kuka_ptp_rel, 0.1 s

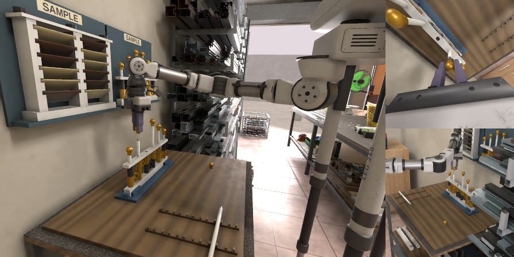R joints 34 89 -80 80 87 -100 -13, 829 62 266, 0 0 -100, -86 51 0, 21. Torso joints 645. Base. Camera 448 700 447, 24 -94 -24, -96 -26 4

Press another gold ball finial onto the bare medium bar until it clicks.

PTP_REL {A1 0.02, A2 -0.55, A3 -0.29, A4 0.00, A5 -0.48, A6 0.37, A7 -0.09}
GRIP(0.0)
